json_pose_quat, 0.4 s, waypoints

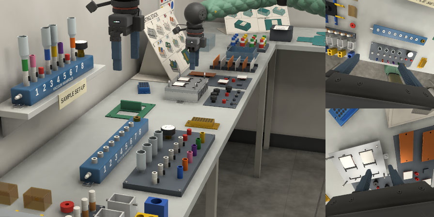R 724 -257 103, 0 0 -100, 0 -100 0, 47. L 692 557 329, 0 0 -100, 0 -100 0, 110. Base. Camera 194 1803 678, 29 -90 -34, -95 -31 0
{"right": {"position": [0.724, -0.257, 0.103], "rotation": [0.002, 1.000, 0.000, 0.000], "gripper": 0.047}, "left": {"position": [0.692, 0.557, 0.329], "rotation": [0.001, 1.000, 0.000, -0.001], "gripper": 0.110}, "base": [0.000, 0.000, 0.000]}

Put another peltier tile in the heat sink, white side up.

{"right": {"position": [0.638, -0.351, 0.073], "rotation": [0.000, 1.000, -0.011, -0.001]}, "left": {"position": [0.692, 0.556, 0.329], "rotation": [0.000, 1.000, 0.000, 0.000]}, "base": [0.000, 0.000, 0.001]}
